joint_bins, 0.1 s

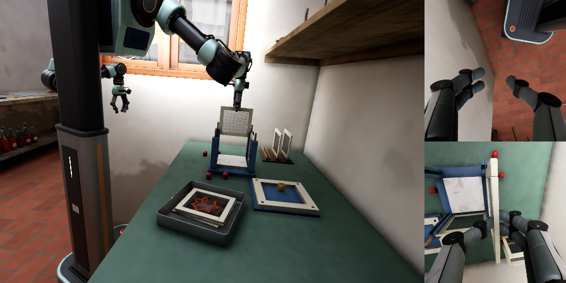R joints 0 54 111 57 -94 -8, 439 -412 292, 14 7 -99, 89 44 15, 1, tips 0 -9 144, 12 10 146, -12 9 146. L joints -28 8 137 6 -108 12, 263 258 204, 2 2 -100, -99 -11 -2, 32, tips 0 25 145, 12 -24 147, -12 -24 147. Torso joints 871. Base. Camera -592 -865 437, 84 47 -28, 51 -86 7

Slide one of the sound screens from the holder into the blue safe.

125 118 121 117 132 120 0 128 128 128 128 128 128 128 128 128 128 128 128 128 128 128 65 128 128 128 128 128 128 128 128 128 128 128 128 128
